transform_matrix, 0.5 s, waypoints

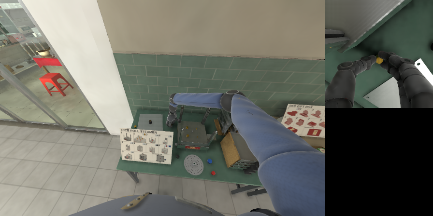R 823 -22 30, 0 1 -100, -76 65 1, 6, tips 0 -18 176, 15 7 177, -15 15 178. Base. Camera 140 4 979, 70 7 -72, 10 -100 0
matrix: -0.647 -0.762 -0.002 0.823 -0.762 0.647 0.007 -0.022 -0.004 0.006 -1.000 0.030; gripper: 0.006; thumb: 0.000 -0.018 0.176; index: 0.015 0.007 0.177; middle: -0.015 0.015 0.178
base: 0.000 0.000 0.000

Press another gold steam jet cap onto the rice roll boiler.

matrix: -0.647 -0.762 -0.002 0.823 -0.762 0.647 0.006 -0.022 -0.004 0.005 -1.000 0.110; gripper: 0.000; thumb: 0.000 -0.006 0.171; index: 0.015 0.002 0.175; middle: -0.015 0.004 0.174
